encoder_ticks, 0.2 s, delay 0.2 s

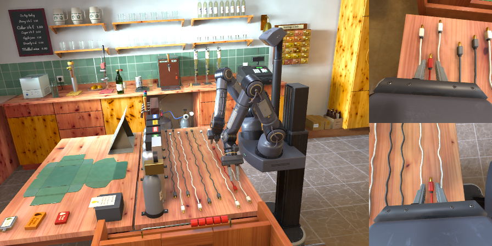R joints -35 46 -3 120 -50 62 165, 334 -141 60, 2 -57 -82, -100 -3 0, 25. L joints -6 29 -12 132 -79 50 155, 330 353 59, 1 58 -82, 100 -1 0, 24. Torso joints 497. Base. Camera 693 1577 823, -9 -94 -33, -99 11 -5
1646,2574,2019,3411,1478,2753,3926,25,1981,2382,1908,3545,1149,2620,3810,24,497,0,0,2048

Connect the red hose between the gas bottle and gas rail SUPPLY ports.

1647,2584,2018,3404,1483,2752,3931,25,1984,2390,1906,3540,1152,2618,3819,24,497,0,0,2048
